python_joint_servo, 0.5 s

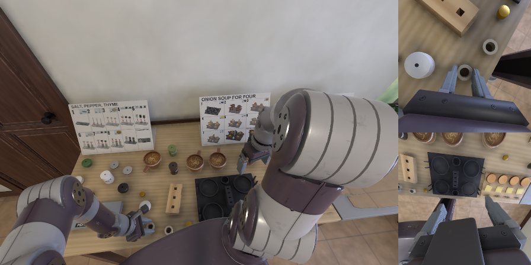R joints 38 -10 12 133 -1 44 -38, 240 -333 1173, 0 -1 -100, 0 -100 1, 94. L joints 1 10 87 84 96 25 -4, 275 98 880, 2 -42 -91, -100 -6 0, 35. Torso joints 830. Base. Head -22 48. Camera 14 -31 1704, 62 -26 -74, -38 -92 0
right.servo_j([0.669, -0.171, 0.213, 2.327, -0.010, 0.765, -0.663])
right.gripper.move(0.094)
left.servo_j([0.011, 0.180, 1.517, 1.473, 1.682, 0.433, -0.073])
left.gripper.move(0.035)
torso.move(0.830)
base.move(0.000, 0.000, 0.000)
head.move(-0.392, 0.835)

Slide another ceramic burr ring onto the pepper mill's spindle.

right.servo_j([0.669, -0.191, 0.249, 2.307, -0.010, 0.770, -0.662])
left.servo_j([0.027, 0.042, 1.274, 1.800, 1.565, 0.430, 0.049])
left.gripper.move(0.022)
base.move(0.000, 0.000, -0.001)
